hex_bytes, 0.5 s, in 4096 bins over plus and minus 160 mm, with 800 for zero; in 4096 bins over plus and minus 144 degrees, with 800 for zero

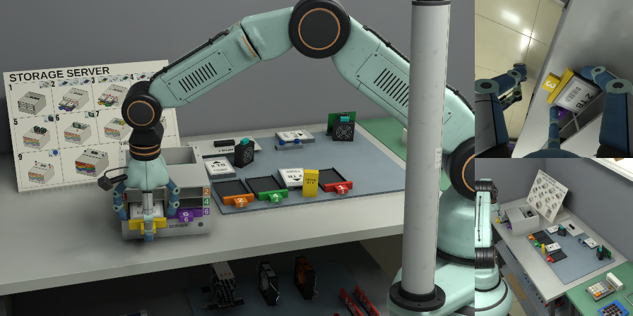R -167 668 1119, -2 100 5, -17 -5 98, 97, tips 0 -56 146, 49 28 147, -48 28 147. Base. Camera 763, 1 43 90, 100 -2 0

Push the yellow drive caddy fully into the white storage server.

71352584F80180082D519800800800800800800800800800800800800
